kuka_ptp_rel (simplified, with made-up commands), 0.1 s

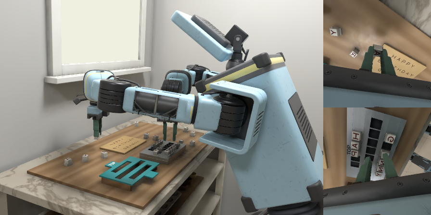R joints 126 10 -94 113 96 -85 -19, 362 22 86, 0 -1 -100, -86 -52 1, 27. L joints 125 26 -96 71 96 -88 -114, 619 172 92, 1 -1 -100, 36 -93 1, 17. Torso joints 385. Base. Camera -176 1075 471, 47 -85 -21, -87 -49 5

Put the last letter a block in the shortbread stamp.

R: PTP_REL {A1 -0.60, A2 2.02, A3 0.41, A4 -0.53, A5 -0.46, A6 -0.81, A7 -12.27}
L: PTP_REL {A1 0.25, A2 1.83, A3 0.33, A4 6.56, A5 -0.25, A6 0.25, A7 10.72}
L: GRIP(12.5)
